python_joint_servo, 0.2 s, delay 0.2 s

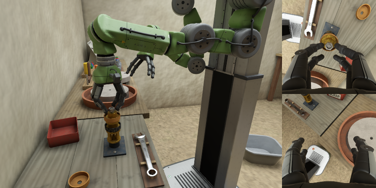R joints 32 -30 14 148 155 148 169, 328 -192 185, 46 35 -82, 50 -86 -9, 126, tips 18 -74 147, 18 74 147, -18 74 147, -18 -74 147. L joints -11 4 80 18 134 128 -27, 562 106 161, 0 0 -100, 99 14 0, 27, tips 18 22 147, 18 -21 147, -18 -21 146, -18 21 146. Torso joints 747. Base. Camera 670 680 425, -35 -87 -36, -93 37 -1
right.servo_j([0.551, -0.526, 0.238, 2.581, 2.706, 2.585, 2.954])
right.gripper.move(0.126)
right.move_thumb(0.018, -0.074, 0.147)
right.move_index(0.018, 0.074, 0.147)
right.move_middle(-0.018, 0.074, 0.147)
right.move_ring(-0.018, -0.074, 0.147)
left.servo_j([-0.189, 0.072, 1.400, 0.310, 2.344, 2.231, -0.466])
left.gripper.move(0.027)
left.move_thumb(0.018, 0.022, 0.147)
left.move_index(0.018, -0.021, 0.147)
left.move_middle(-0.018, -0.021, 0.146)
left.move_ring(-0.018, 0.021, 0.146)
torso.move(0.747)
base.move(0.000, 0.000, 0.000)

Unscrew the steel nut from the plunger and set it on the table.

right.servo_j([0.550, -0.526, 0.247, 2.581, 2.696, 2.599, 2.948])
left.servo_j([-0.184, -0.015, 1.464, 0.353, 2.323, 2.264, -1.400])
left.move_thumb(0.018, 0.021, 0.146)
torso.move(0.745)
